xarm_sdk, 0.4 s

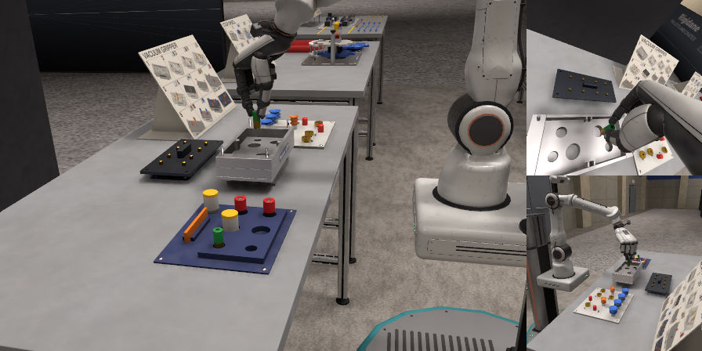R 575 -14 147, -1 1 -100, 83 -56 -1, 3, tips 22 49 177, 23 83 179, 9 64 90, -14 60 80, -31 60 72. Base. Camera 251 1203 468, 23 -90 -37, -97 -23 -4
arm.set_servo_cartesian([575.2, -14.5, 147.2, -179.3, -0.2, 56.0])
arm.set_gripper_position(20)
arm.move_thumb(21.7, 48.6, 176.7)
arm.move_index(22.9, 82.7, 178.8)
arm.move_middle(9.4, 63.6, 89.7)
arm.move_ring(-14.0, 60.1, 79.7)
arm.move_little(-31.2, 59.5, 71.9)
base.move(0.0, 0.0, 0.0)

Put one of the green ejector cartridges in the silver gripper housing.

arm.set_servo_cartesian([586.3, -62.9, 136.2, -179.9, 0.0, 54.5])
arm.set_gripper_position(0)
arm.move_thumb(23.1, 57.8, 174.3)
arm.move_index(24.3, 72.9, 175.8)
arm.move_middle(9.4, 63.6, 89.5)
arm.move_ring(-14.2, 60.4, 79.6)
arm.move_little(-30.3, 58.8, 72.6)
base.move(0.1, -0.1, 0.0)
